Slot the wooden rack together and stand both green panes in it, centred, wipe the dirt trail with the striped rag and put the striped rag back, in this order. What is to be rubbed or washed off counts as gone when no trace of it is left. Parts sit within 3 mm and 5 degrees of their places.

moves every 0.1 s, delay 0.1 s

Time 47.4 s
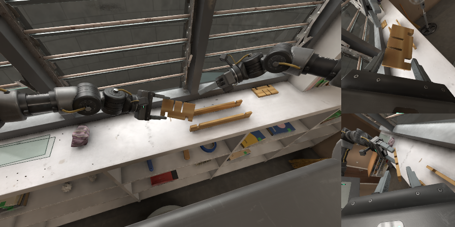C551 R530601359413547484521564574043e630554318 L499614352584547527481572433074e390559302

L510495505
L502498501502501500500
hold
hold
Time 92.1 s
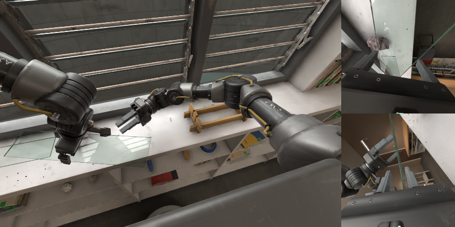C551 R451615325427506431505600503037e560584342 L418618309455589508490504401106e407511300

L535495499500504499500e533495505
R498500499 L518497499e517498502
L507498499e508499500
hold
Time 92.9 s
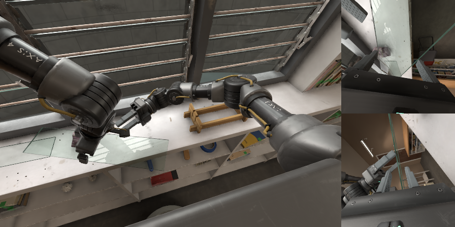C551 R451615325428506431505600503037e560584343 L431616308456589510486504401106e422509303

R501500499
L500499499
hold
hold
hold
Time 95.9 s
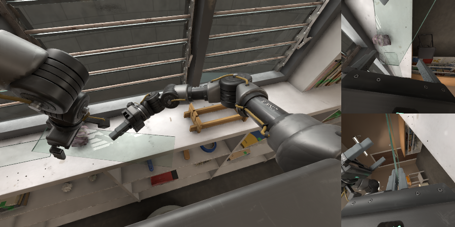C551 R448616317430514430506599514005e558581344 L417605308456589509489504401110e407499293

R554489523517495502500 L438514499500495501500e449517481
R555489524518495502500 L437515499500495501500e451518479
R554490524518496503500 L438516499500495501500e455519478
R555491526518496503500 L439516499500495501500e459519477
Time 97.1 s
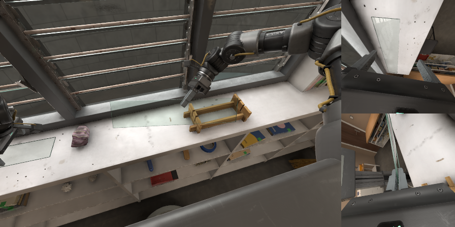C551 R515607348440560448489558581005e600534338 L356620308453588498506501400110e363520272

R555490527519497502500e531493481 L471507500500498500500e487514487
R556489527519496503500e529495481 L462509500500497500500e484521485
R554489527518496503500e526498482 L450512500500496501500e481529484
R553489527518497502500e524500483 L441516499500495501500
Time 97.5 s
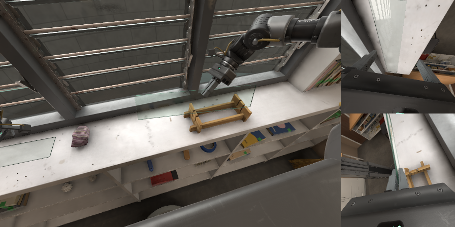C551 R537603359441572462481534592005e612530330 L342623309453588496510501400110e357526267

R551489527518497502500e522499483 L436517499500495501500e488528490
R546491525516497502500e518498485 L436517500500495501500e492529495
R540497521513498502500e514499488 L438517500500495502500e496531501
R528510514509499502500e510505493 L444516500501496502500
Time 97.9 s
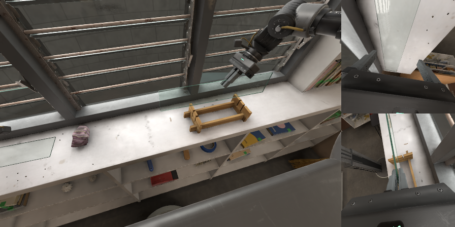C551 R558599370442578477475509596005e621529324 L317630309453588492517500401110e353538263

R516521508505500501500e507512498 L452518500501496501500
R507525503e504514501 L464524501
R502522501501500501500e501511502 L476531502500499501500
R500513500e501507501 L488531501
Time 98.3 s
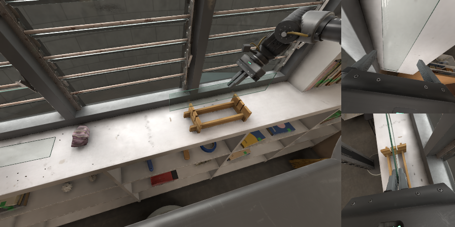C551 R566607374441579484474500597005e623533323 L297638309452587489523500403110e354549269

Re501503500 L496524501
L500514500
L501505499
hold
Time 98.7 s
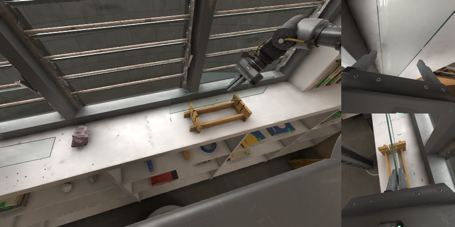C551 R566611374441579484474500596005e623535323 L294649309452587489523500403110e357558272

hold
hold
hold
hold
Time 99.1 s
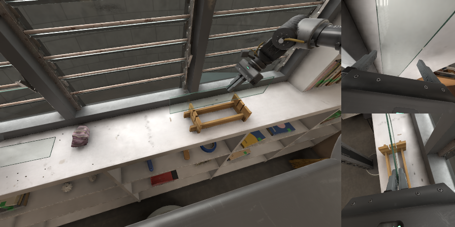C551 R566610374441579484474500596005e623535323 L294649309452587489523500403110e357558272

L499500499
R499497499
R499497499
hold
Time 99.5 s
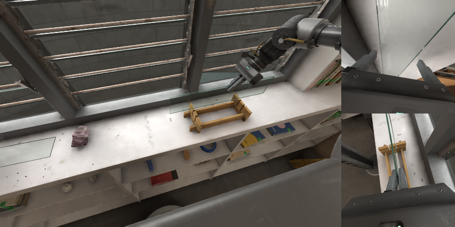C551 R566610374441579484474500596005e623535323 L294649309452587489523500403110e357558273

hold
R500498499
R500500499499500502500
R500502499
R500503499
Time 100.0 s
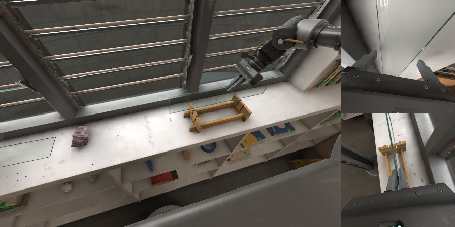C551 R566611374440578483473500596005e623535323 L294649309452587489523500403110e357558273

R500504499
R499504498
R499503498
R500503499
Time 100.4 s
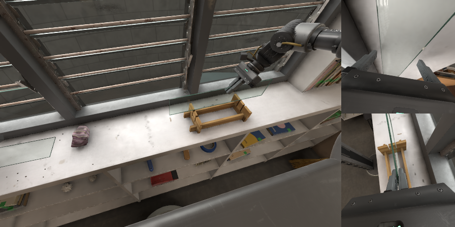C551 R566614374440578483474500596005e623536324 L294649309452587489523500403110e357558273

R500503499
R500504499
R500504499
R500504499
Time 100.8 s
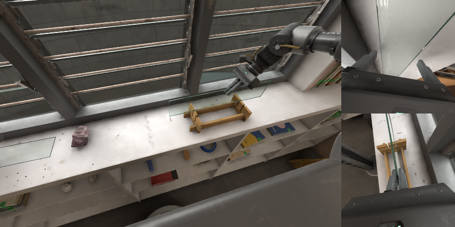C551 R566616373440578483474500596005e623537324 L294649309452587489523500403110e357558273

R500503499
R500503499
R500503499
R500504499
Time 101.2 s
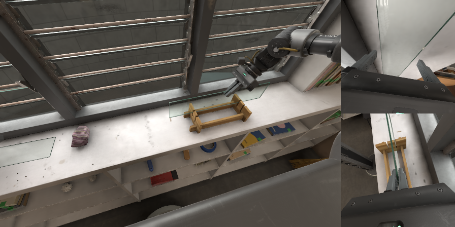C551 R566618373440578483474500596005e623539324 L294649309452587489523500403110e357558273

R500504499
R500503499
R500503500
R500503499
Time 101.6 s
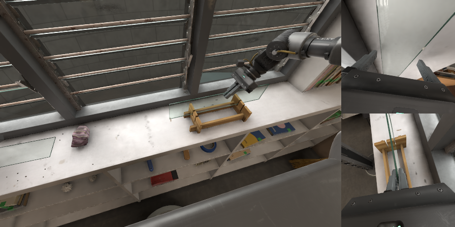C551 R566621373440578483474500596005e623540325 L294649309452587489523500403110e357558272

R500503499
R500503499
R500504499
R500504499
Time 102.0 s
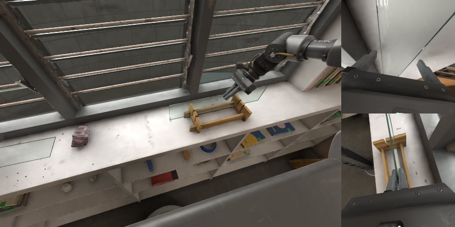C551 R566623374440578483474500596005e622541325 L294649309452587489523500403110e357558273

R500503499
R500503499
R500504499
R500504499
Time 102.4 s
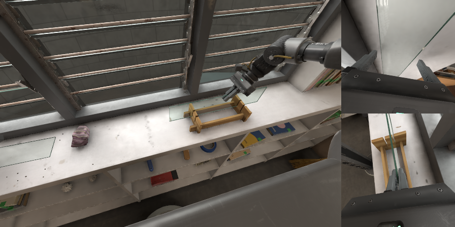C551 R566626373440578483474500596005e622543326 L294649309452587489523500403110e357558273

R500503500
hold
R500498500
hold
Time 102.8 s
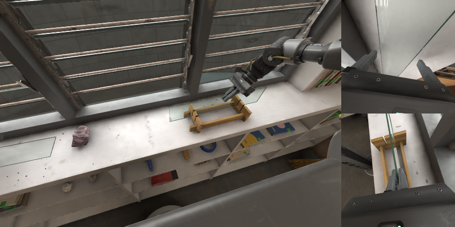C551 R566626374440578484474500596005e622543327 L294649310452587489523501403110e357558273

hold
hold
hold
hold
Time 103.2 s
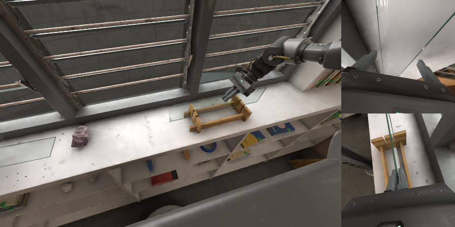C551 R566626374440578483474500596005e622543326 L294649309452587489523500403110e357558273

R500495499
R500493499499500501500
R501495500
R502498500
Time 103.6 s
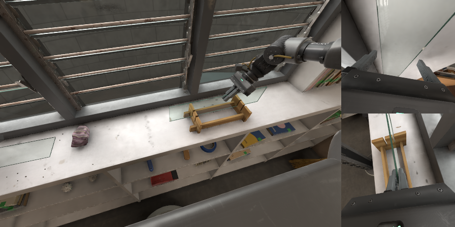C551 R566625373440578483474501596005e622543325 L294649309452587489523500403110e357558272

R501501499
R500502499
hold
hold
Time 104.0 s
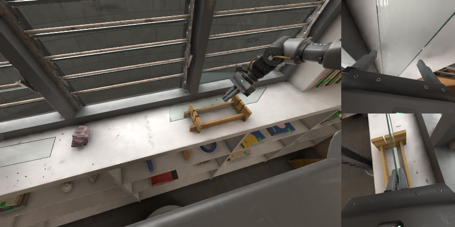C551 R566626374440578483474501596005e622543326 L294649309452587489523500403110e357558273

L500503499
R499501499500500501517 L500506500
L499507500
L499507500
hold
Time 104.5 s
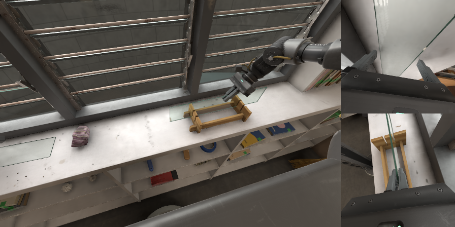C551 R566626374440578483474500596009e622543326 L294651309452587489523500403110e358560274

R500500500
hold
L500499499500500500460
L500500499500500500460
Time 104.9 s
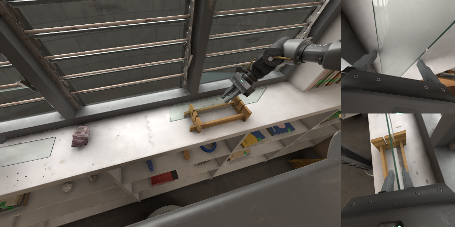C551 R566627374439578483474500596022e622544326 L294652309452587489523500403110e358561274

L500500500500500500460
L500500500500500500490
R500499500 L500500500500500500490
R500493500 L500500500500500500490
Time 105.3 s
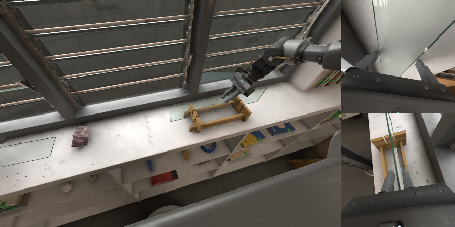C551 R566627374439578483474500596022e622544326 L294652309451587489523501403103e358561274

R500485500
R500476500
R500471500 L500499500
R499474500 L500494500
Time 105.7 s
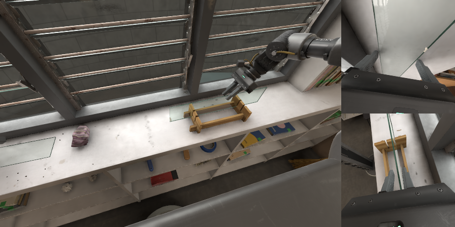C551 R566619374439578483474500596022e622541325 L293652309451587489523501403103e358561274

R499481500 L500488500
R500490499499500500500 L500482500
L501481500
L502485499
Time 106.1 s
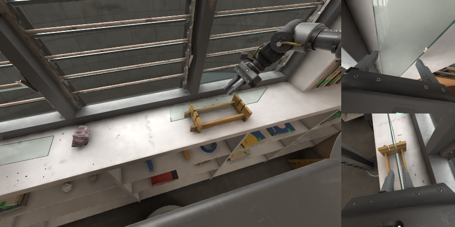C551 R566613374440578483474501597022e624537324 L294648309452587489523500403103e358558272

hold
R501500500
hold
hold
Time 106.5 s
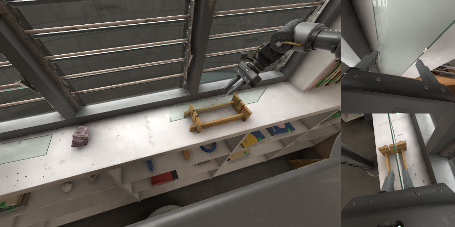C551 R566613374439578483474501596022e623537324 L294646309452587489523500403103e357556272

hold
L503496500
R504501499 L504495500
hold
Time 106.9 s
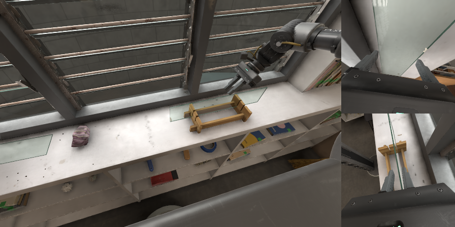C551 R566613374440578483474501596022e623537324 L294646309452587489523500403103e357556272

hold
hold
R492499495497501499500 L501487500
R482498490493502499503 L502477500
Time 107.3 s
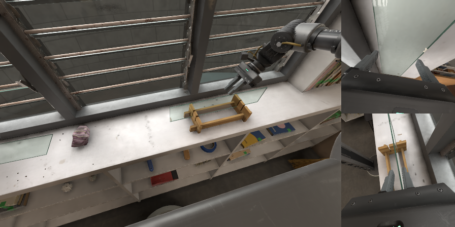C551 R566613374440578482474502597022e623537324 L294645309452587489523500403103e357555271

R467496483488503499500 L506469499
R456494477484505498500 L513469498500501500500
R447493473482506498500 L527473498500502500500
R446493472481506498500 L540479497500503499500
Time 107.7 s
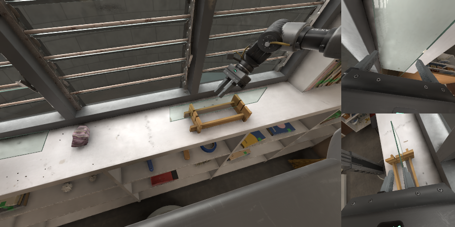C551 R551611366440575472480520596025e619537327 L298634309451587490522501402103e354547268

R444492472480506498500 L551481497500505498500
R445492473480506498503 L557481497501506498500
R445492473480506498500 L561481497501506498500
R446492473481506498500e476514515 L561481496500506498500
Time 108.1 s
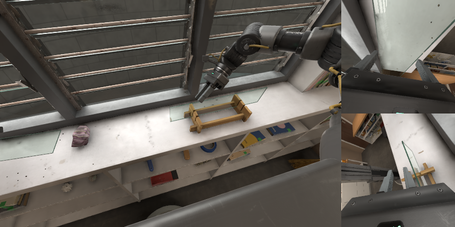C551 R527608355440567456489547587028e610541334 L319627308452588494515501401103e351538260

R444492473480506498500e474516514 L562481497500506497500e505478503
R444492473480507498500 L561481497501506497500e509476507
R444491473480507498500 L561481497501506498500e514471512
R444491474480506498504 L561481496500506498500e517471516
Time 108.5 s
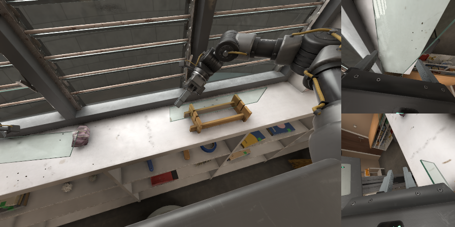C551 R503605344438555444499571571028e599548340 L343620306455589499507502400103e353530260

R444491475481506499500 L561481496500506498500e522468519
R443491474480507499500 L562482496500507497500e526468521
R443491474480507498500 L562481496500507497500e528471522
R443491475480507498500 L562481496500506498500e534467524
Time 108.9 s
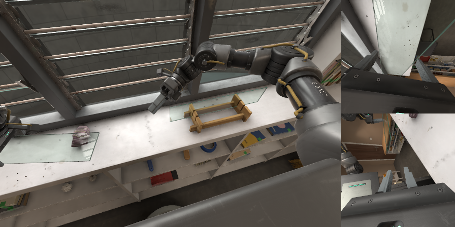C551 R479601333434539436506588548032e586560345 L368613305458591503499503400103e361517267

R443491475481507498500 L561482496501506498500e539467525
R443491475481507498504 L562481496501507498500e541470523
R445491477481507498500 L563481496500507498500e541474522
R450493478482506498500 L562482495500506498500e544476520
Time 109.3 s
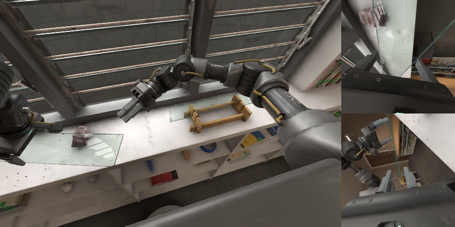C551 R455598323430523433513597521035e569573345 L392606303460591508491504400103e376505277

R462494484487505499500 L558483496500506498500e543477516
R475496490491504499500 L553484496500506498500e541479512
R487498495 L543487497500505498500e532484508
R496500498 L530491497e522490505
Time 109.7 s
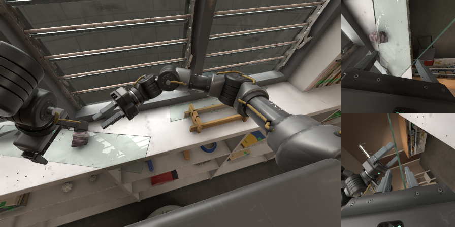C551 R441595317426513434515599502036e557582343 L415599302463592511484505401103e394496284

L515495498500502499500e511495502
Le504497500
hold
L500499499
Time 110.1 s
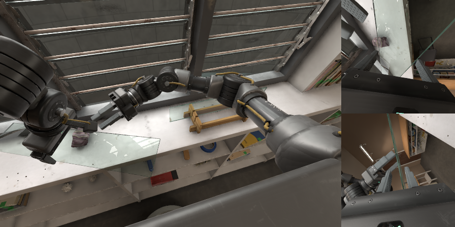C551 R440596317426513434515599502036e555583343 L420598301465593512481505402103e400494285

hold
hold
hold
hold
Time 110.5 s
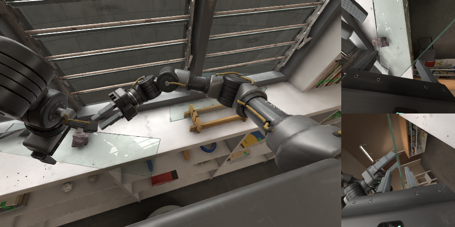C551 R440596317426513434515599502036e555583343 L420598301465593512481505402103e400494286

L501498500
hold
L501498499
hold
hold
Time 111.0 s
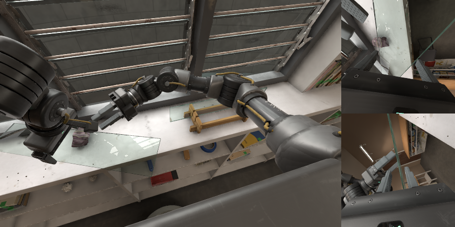C551 R440596317426513434515599502036e556583343 L420598301465593512481505402103e400494286

R495501493500500501500
R488503486
R481505480500500501500
R478505477
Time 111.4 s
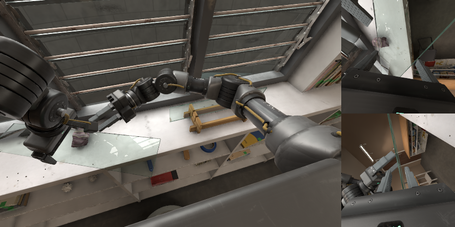C551 R438596315426512434515599502036e553584342 L420598301465593512481505402103e400494286

R481505479500500501500
R486503484
R493502491501500501500
R498500497
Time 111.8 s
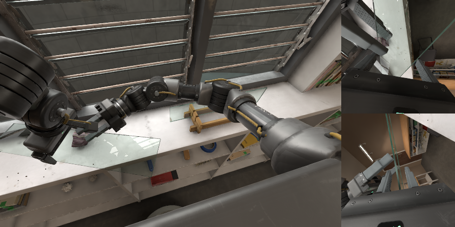C551 R430599307426512434513599502036e547588340 L420599301465593512481505402103e400494286

hold
R501499500500500500464
hold
hold
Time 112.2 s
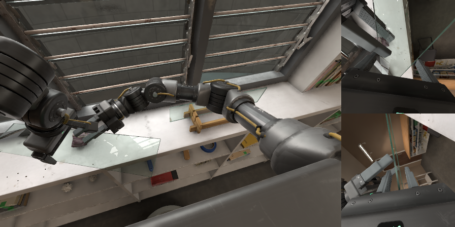C551 R429599306426512434513599503035e546588340 L420598301465593512481505402103e400494286

R500500499
hold
hold
L501501500499499500517
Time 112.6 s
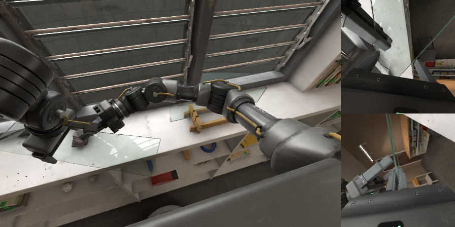C551 R429599307425512434513599503005e546588340 L420598301465593513481506402093e400493285

hold
hold
hold
hold
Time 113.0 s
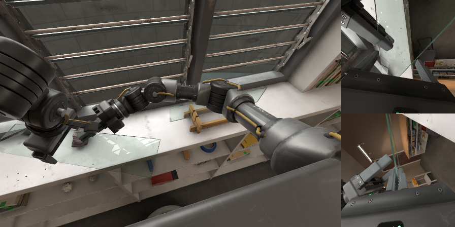C551 R429599306426513434514599504005e546587340 L420599301465593512482506402108e400494286

L501499499
L501498499
L500491499
L498483499
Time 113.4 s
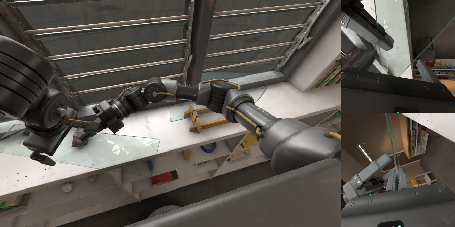C551 R429599306426513434514599504005e545587340 L420598301465593511482505402110e400494286

L496472499e493480475
R502498499 L495466498e492477469
R510497502502499502500 L496470498e494481474
R521497507505498502500 L498478498
